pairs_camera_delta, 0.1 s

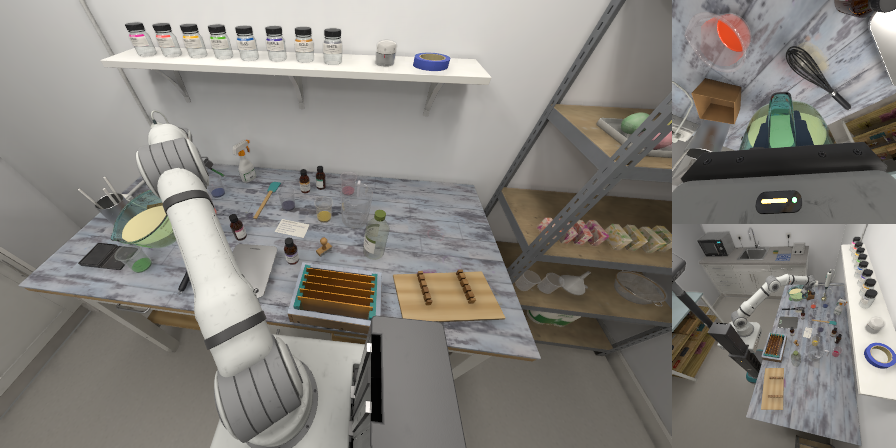R -538 -75 865, -27 81 53, 69 55 -48, 23. Base. Head -84 47. Camera 757, 0 -68 -73

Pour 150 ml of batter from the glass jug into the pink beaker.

position x=+2 y=-4 z=-8 rotation rx=-1.1 ry=-0.7 rz=+0.7 grip=-23 | base forward=+0 left=+0 turn_left=+0.0
